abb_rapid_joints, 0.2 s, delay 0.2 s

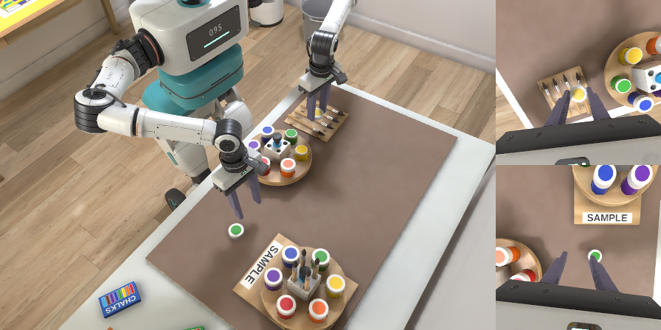R joints 115 45 -121 94 -79 70 -135, 533 -261 842, 16 0 -99, -1 -100 -1, 56. L joints 102 33 -97 101 -80 88 -116, 449 123 856, -1 1 -100, -7 -100 0, 42. Torso joints 244. Base. Camera 1003 -636 1790, -47 39 -79, 70 72 -6
T_ROB_R: MoveAbsJ [115.4,44.8,-120.8,94.3,-79.0,70.3,-134.8], vmax, fine, tool0;
T_ROB_R: g_MoveTo 55.8;
T_ROB_L: MoveAbsJ [102.3,32.5,-97.2,100.8,-79.8,87.9,-116.4], vmax, fine, tool0;
T_ROB_L: g_MoveTo 41.5;
Set_torso [244.5];
Set_base [0.0,0.0,0.0];

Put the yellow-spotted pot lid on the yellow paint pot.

T_ROB_R: MoveAbsJ [110.2,43.6,-122.5,80.9,-72.6,74.9,-151.7], vmax, fine, tool0;
T_ROB_L: MoveAbsJ [102.3,15.1,-95.1,82.0,-78.3,89.9,-116.1], vmax, fine, tool0;
T_ROB_L: g_MoveTo 31.8;
Set_base [0.0,-0.1,0.0];
